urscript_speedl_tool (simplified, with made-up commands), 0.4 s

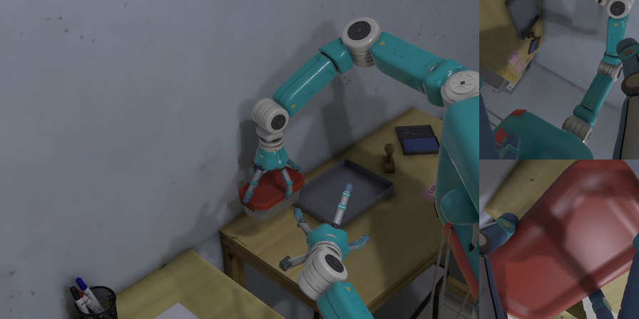R 24 1248 1628, 0 100 0, 68 0 -73, 93, tips 0 -56 123, 92 0 112, 0 51 123, -92 0 112. L 134 1055 1237, 17 26 95, -92 -31 25, 126, tips 0 73 123, 96 0 109, 0 -73 123, -96 0 109. Camera 1402, -3 58 81, 100 5 0

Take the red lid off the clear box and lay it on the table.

right: speedl(in_tool([-0.002, 0.002, -0.027, 0.00, 0.00, 0.00]), a=5)
right: rq_move(96)
right: set_thumb([0.000, 0.000, 0.000])
right: set_index([0.000, 0.000, 0.000])
right: set_middle([0.000, 0.000, 0.000])
right: set_ring([0.000, 0.000, 0.000])
left: speedl(in_tool([0.001, 0.005, 0.005, 0.02, -0.08, -0.06]), a=5)
left: rq_move(15)
left: set_thumb([0.000, -0.015, 0.005])
left: set_index([0.000, 0.000, 0.000])
left: set_middle([0.000, 0.023, 0.008])
left: set_ring([0.000, 0.000, 0.000])
